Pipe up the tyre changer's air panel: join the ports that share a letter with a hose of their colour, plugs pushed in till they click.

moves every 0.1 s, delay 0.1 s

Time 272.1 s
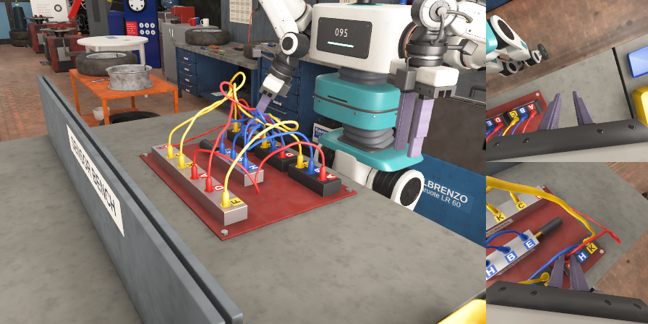C523 R506590534458590514527498596013e508479574 L583570437500600500532500405030e655523436

R501503501
R501506502
R501508501
R500509500
R500511500
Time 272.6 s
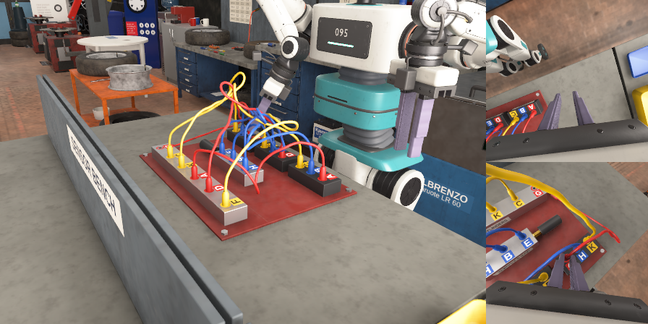C523 R507593534458590514527498596013e507480572 L583570437500600500532500405030e655523436

R500512501
R501515501500500499500
R502516502501500497500
R502518503
R503517503
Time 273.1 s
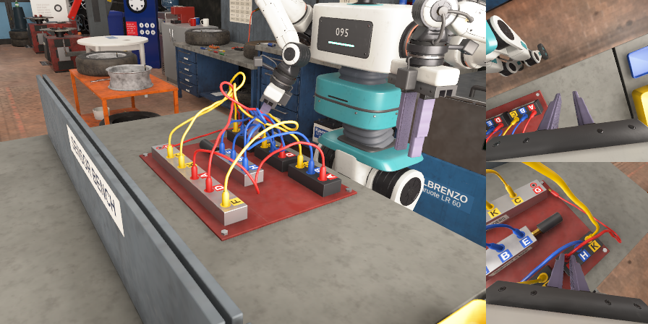C523 R507596534457589514527498596013e507482570 L583570438500600500532500405030e655523436

R503515503
R502512503
R501504502500500497500
R500499501500500498500
R500498501
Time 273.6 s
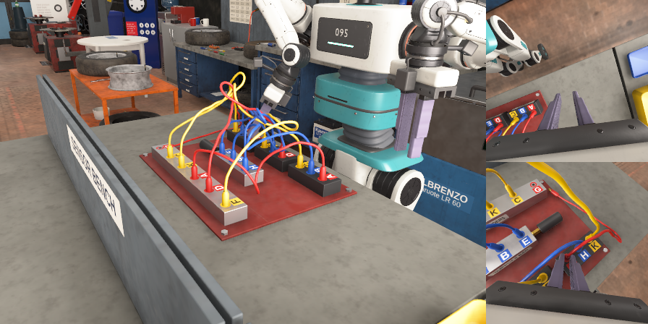C523 R507596534457589513527498596013e507482570 L583570437500600500532500405030e655523436

hold
hold
hold
R500498501501500501512
hold
hold
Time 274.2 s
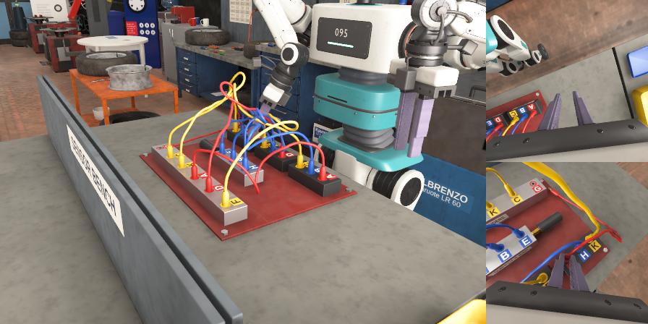C523 R507596534457590513526498596013e507482570 L583570437500600500532500405030e655523436

hold
R501497499
R503492498
R507482498500501499505
R512470497499502498500
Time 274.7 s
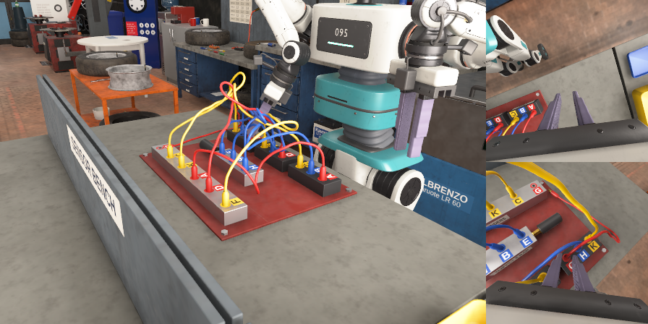C523 R508593534457589514527498596030e508480572 L583570437500600500532500405030e655523436

R515459495498504498500e509480517
R519451494497507496500e509478521
R522445494497510493500e506481524
R523443494496512492500e506484524
R522444494496513491500e506486521
